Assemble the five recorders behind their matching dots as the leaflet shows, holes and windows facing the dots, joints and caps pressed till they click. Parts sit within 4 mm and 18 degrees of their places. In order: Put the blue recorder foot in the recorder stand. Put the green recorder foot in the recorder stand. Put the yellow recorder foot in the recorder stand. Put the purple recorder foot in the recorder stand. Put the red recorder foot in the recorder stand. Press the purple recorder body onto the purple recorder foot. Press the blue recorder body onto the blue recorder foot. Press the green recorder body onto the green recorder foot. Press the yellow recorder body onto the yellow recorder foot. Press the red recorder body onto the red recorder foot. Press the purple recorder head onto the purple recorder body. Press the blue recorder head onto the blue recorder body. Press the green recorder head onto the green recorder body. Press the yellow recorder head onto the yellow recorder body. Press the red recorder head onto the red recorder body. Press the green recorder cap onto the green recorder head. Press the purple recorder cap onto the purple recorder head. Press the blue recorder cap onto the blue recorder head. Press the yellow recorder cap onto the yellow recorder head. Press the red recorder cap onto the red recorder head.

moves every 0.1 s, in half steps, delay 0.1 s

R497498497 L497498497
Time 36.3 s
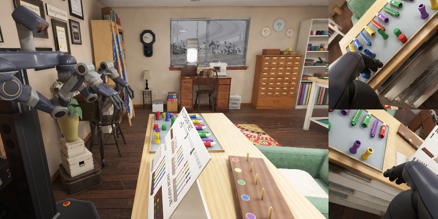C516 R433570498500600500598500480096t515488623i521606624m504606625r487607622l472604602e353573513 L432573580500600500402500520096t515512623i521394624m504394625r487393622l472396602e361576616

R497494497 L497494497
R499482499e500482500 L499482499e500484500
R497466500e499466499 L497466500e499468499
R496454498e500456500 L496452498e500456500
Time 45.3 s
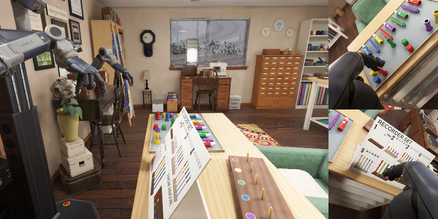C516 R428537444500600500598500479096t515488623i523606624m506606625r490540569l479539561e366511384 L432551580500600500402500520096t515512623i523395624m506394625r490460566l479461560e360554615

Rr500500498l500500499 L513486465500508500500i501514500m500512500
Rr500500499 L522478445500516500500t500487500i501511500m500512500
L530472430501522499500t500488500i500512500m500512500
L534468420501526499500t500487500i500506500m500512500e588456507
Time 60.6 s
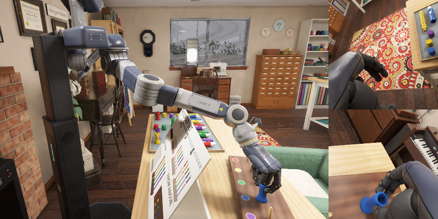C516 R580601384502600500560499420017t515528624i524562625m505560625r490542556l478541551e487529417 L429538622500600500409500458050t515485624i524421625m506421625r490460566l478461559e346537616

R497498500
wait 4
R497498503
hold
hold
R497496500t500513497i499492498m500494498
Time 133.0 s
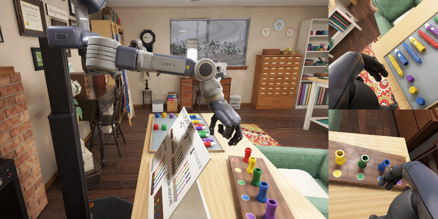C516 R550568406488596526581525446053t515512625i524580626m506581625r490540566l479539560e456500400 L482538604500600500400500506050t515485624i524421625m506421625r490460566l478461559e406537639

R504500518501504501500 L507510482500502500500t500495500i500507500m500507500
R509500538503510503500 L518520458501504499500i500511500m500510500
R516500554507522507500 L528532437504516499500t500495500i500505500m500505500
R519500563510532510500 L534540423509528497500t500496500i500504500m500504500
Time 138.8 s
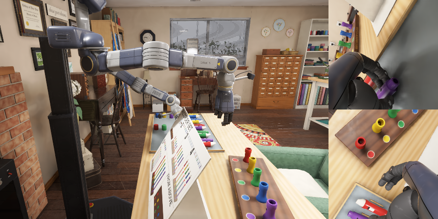C516 R569570464503579561496561421053t515512625i524580626m506581625r490540566l479539560e493502432 L533615498542590494498507600018t515471624i524438626m506437625r490460564l479461558e458553579

L496464501t502483495i499508497m499508497r500500497l501499498
L496450501r500500497l501500498
L497440500r500500497l500500498
L497436500r500500497l500500498
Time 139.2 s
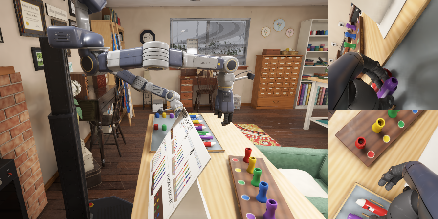C516 R569570464503579561496561421053t515512625i524580626m506581625r490540566l479539560e493502432 L533607499542590495498507600018t515470624i524437625m506437625r490460561l479460555e459551582

L497444500e514474512
L499460501r500499498l500499498e511478509
L497478503
hold
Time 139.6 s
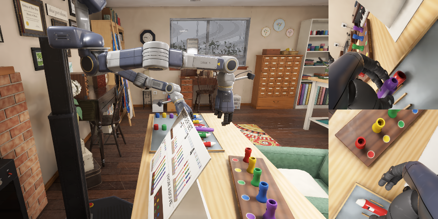C516 R569570464503579561496561421053t515512625i524580626m506581625r490540566l479539560e493502432 L533597498542590495498507600018t516470624i524438625m506437625r490459558l479460552e462546585

Lr499499498l500499499
L497498500
hold
Lr500498499
L497492500503502497500
L500482497509506492500
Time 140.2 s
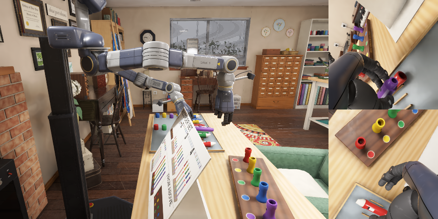C516 R569570464503579561496561421053t515512625i524580626m506581625r490540566l479539560e493502432 L533597498542590495498506600018t516470624i524438625m506437625r490457556l478459551e462546585

L506478489514510483500
L510478479522512476500
L516482473530514471500
L519488468532516467500
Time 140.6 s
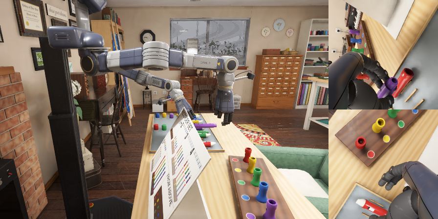C516 R569570464503579561496561421053t515512625i524580626m506581625r490540566l479539560e493502432 L536592495555584503506492599018t516470624i524438625m506437625r490457556l478459551e465542582

L522492468532518464500t502482494i498509497m500509496
L523494467532518464500e515470447
L523496469529516467500t502479493i498510497m500510496
L519496474525514468500t502477492i498511496m499511495
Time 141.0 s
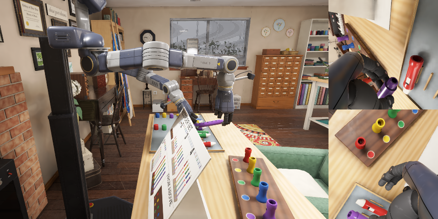C516 R569570464503579561496561421053t515512625i524580626m506581625r490540566l479539560e493502432 L542590488576564512514466593018t516470624i524437625m506437625r490457556l478459551e469535572

L516496479519512474500t502476491i498512496m499512495
L512498483513508482500
L506498489507506490500t501483495i499509498m500508497
L502498496t501484495
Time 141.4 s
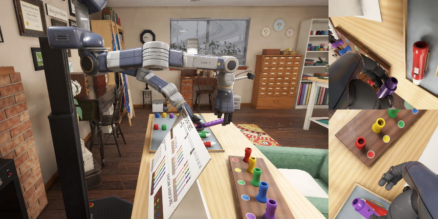C516 R569570464503579561496561421053t515512625i524580626m506581625r490540566l479539560e493502432 L547590483586549514514451586018t516470624i523437625m506437625r490457556l478459551e469533563

L499498501501500499500
hold
hold
R500508514501500499500t500505500i500494500m500495501
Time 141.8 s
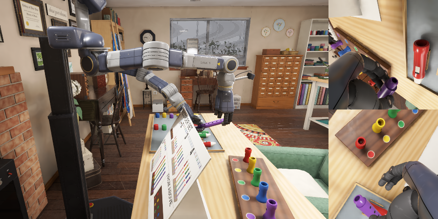C516 R569570464503579561496561421053t515512625i524580626m506581625r490540566l479539560e493502432 L547589483587548514514450586018t515470624i524437626m507437625r490457556l478459551e469532562

R505520528503498497500m500495501
R506528533t500505500i500494500m500495500
R504528530t500505500i500494500m500494500 L497498503
R499522525t500504500i500493500m500494500
